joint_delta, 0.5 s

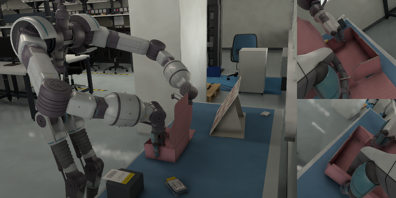R joints 75 36 -92 88 88 -53 -49, 618 -74 36, 3 -20 -98, -10 97 -21, 0, tips 23 42 153, 25 66 151, 9 56 77. L joints 79 44 -98 83 113 -42 -67, 652 160 40, 0 0 -100, -6 100 0, 0, tips 24 -46 131, 28 -65 134, 9 -56 79. Torso joints 547. Base. Camera 1150 -1190 714, -43 85 -30, 90 44 -6

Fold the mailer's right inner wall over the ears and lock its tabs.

R481514526490566516432500t502525490i503483493m500500502 L492493498487501500493500t503483492i504516491m500501501 B500500500
